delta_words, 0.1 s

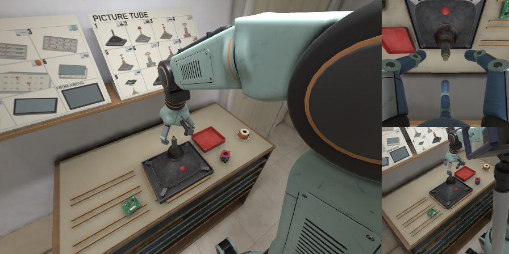R -64 404 421, -12 97 19, -99 -11 -5, 78, tips 0 -47 147, 41 23 147, -41 23 147. Base. Camera 662, 0 67 74, 100 0 0

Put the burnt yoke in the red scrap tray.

R left 1 down 44 tipaway 0 open 1t500500500i500500500m500500500 B500500500
